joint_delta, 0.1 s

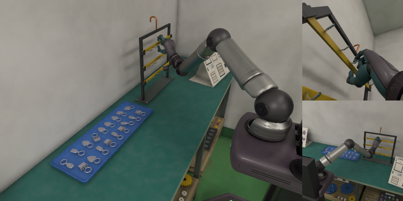R joints 39 67 1 66 -13 -81 8, 711 -428 1102, 91 -41 0, 2 4 100, 15, tips 17 26 107, 17 68 108, 6 43 69, -10 40 61, -22 39 55. Torso joints 675. Base. Camera 147 719 1496, 40 -74 -54, -89 -46 -1

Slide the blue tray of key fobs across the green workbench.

R500500500500500499500501i500500500m500501504r500500502l501500503 B500500500
